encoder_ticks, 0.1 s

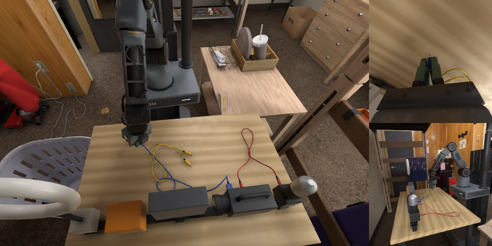R joints 12 23 123 -22 38 -30, 408 -122 76, -9 -22 -97, -59 80 -13, 10. Torso joints 419. Base. Camera 785 2 667, -59 11 -80, 18 98 0
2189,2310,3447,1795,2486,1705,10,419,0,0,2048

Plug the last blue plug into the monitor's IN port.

2203,2268,3498,1754,2323,1646,0,419,0,0,2048
